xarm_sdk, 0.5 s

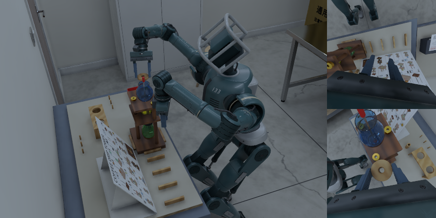R 417 -180 344, 13 47 -87, 96 -28 0, 56. L 421 189 333, 0 0 -100, 41 91 0, 38. Base. Camera 717 1250 1252, -21 -76 -61, -95 30 -5
right.set_servo_cartesian([417.5, -180.2, 344.3, -179.8, -29.3, 73.9])
right.set_gripper_position(436)
left.set_servo_cartesian([421.3, 189.4, 332.6, -180.0, 0.1, 155.6])
left.set_gripper_position(295)
base.move(0.0, 0.0, 0.0)

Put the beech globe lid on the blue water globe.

right.set_servo_cartesian([419.2, -109.5, 432.2, -179.8, -29.4, 74.0])
right.set_gripper_position(417)
left.set_servo_cartesian([421.3, 189.8, 332.1, -179.9, 0.1, 155.7])
base.move(0.0, 0.1, 0.0)
